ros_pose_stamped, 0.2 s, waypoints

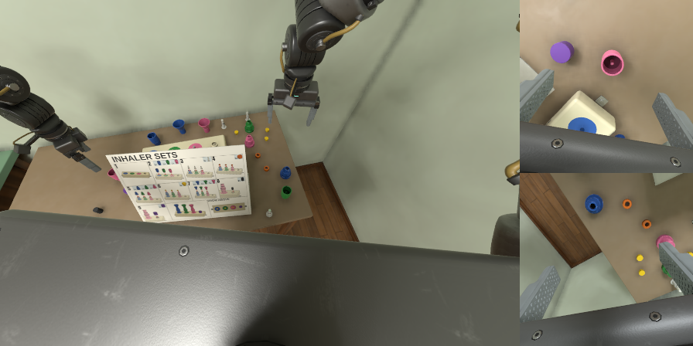R 525 -50 1140, 0 0 -100, 0 100 0, 110. L 401 647 1014, -7 3 -100, 67 74 -3, 110. Camera 115 6 1541, 47 4 -88, 9 -100 0
right_pose: {position: {x: 0.5251, y: -0.0497, z: 1.1405}, orientation: {x: 0.000, y: -1.000, z: 0.000, w: 0.000}}
right_gripper: {position: 0.1100}
left_pose: {position: {x: 0.4014, y: 0.6470, z: 1.0141}, orientation: {x: -0.360, y: -0.932, z: -0.001, w: 0.037}}
left_gripper: {position: 0.1100}

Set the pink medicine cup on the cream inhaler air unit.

right_pose: {position: {x: 0.5249, y: -0.0498, z: 1.1405}, orientation: {x: -0.001, y: -1.000, z: 0.000, w: 0.000}}
left_pose: {position: {x: 0.4050, y: 0.6531, z: 1.0218}, orientation: {x: -0.375, y: -0.926, z: -0.017, w: 0.045}}
